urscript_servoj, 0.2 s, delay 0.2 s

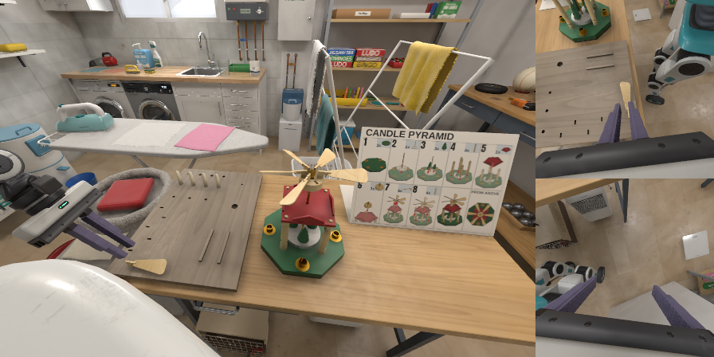R joints 50 124 -57 133 -75 75 -167, 222 -458 133, 0 0 -100, 1 -100 0, 128. L joints 110 136 -103 117 107 -93 -80, 185 471 89, 21 -44 -87, -90 -43 0, 17. Torso joints 390. Base. Head 31 39. Camera 143 45 511, 66 40 -63, 52 -85 0
servoj([0.8781, 2.1642, -0.9952, 2.3220, -1.3117, 1.3037, -2.9188]) # right
rq_move(0) # right
servoj([1.9239, 2.3766, -1.7925, 2.0350, 1.8646, -1.6306, -1.4035]) # left
rq_move(221) # left
set_torso([0.390])
set_base([0.000, 0.000, 0.0000])
set_head([0.5472, 0.6801])

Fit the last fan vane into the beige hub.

servoj([1.9078, 2.3876, -1.8154, 2.0220, 1.8491, -1.6173, -1.4539]) # left
set_base([0.000, 0.000, -0.0002])
set_head([0.5446, 0.6797])
